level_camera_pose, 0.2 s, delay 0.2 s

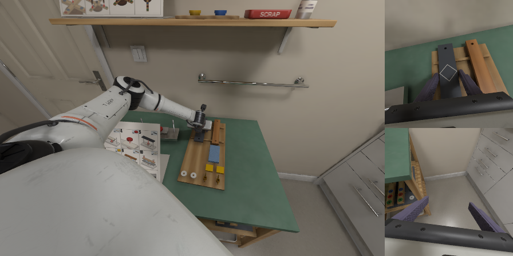R 483 587 -81, 38 71 60, 85 0 -53, 128. L 56 567 616, 12 80 59, 98 0 -20, 65. Base. Head 42 42. Camera 1377, 0 67 74, 100 0 0
R621647230538571560585500447128 L514642404512580559598500480065 B500500500 E500500

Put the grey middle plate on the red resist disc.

L514639404511580559598500482047
